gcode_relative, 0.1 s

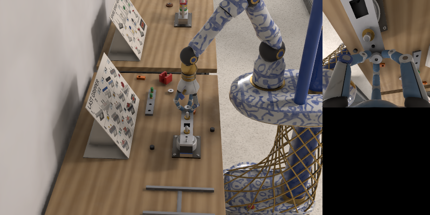R 421 220 989, 1 0 -100, 68 -73 1, 29, tips 0 -22 146, 20 12 146, -19 11 147. Base. Camera 408 1770 2142, 7 -80 -60, -100 -7 -2

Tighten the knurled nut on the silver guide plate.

G91 G1 X-0.2 Y0.8 Z0.1 A0.0 B-0.1 C11.6 S30.2
M100 (middle) -1.1 1.0 -0.9
